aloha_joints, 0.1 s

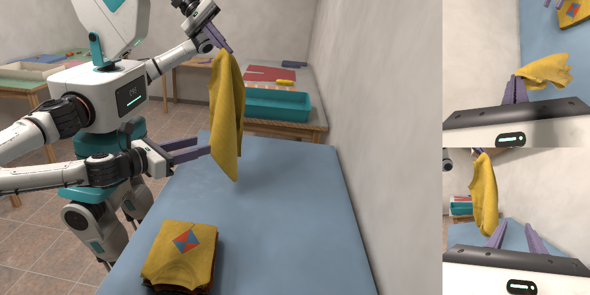R joints 101 99 -103 129 165 -22 -79, 448 -214 321, 61 78 -9, 79 -62 0, 50. L joints 117 29 -54 104 82 -104 -15, 462 73 518, 72 -26 -64, -68 -11 -72, 2. Torso joints 356. Base. Camera 639 -863 691, -17 86 -49, 98 21 3
[2.040, 0.498, -0.939, 1.815, 1.438, -1.822, -0.264, 0.02, 1.764, 1.734, -1.804, 2.256, 2.880, -0.389, -1.383, 0.39, 0.356, 0.000, 0.000, 0.000]

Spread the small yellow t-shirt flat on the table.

[2.040, 0.499, -0.939, 1.815, 1.438, -1.822, -0.265, 0.00, 1.764, 1.734, -1.804, 2.256, 2.880, -0.389, -1.384, 0.39, 0.356, 0.000, 0.000, 0.000]
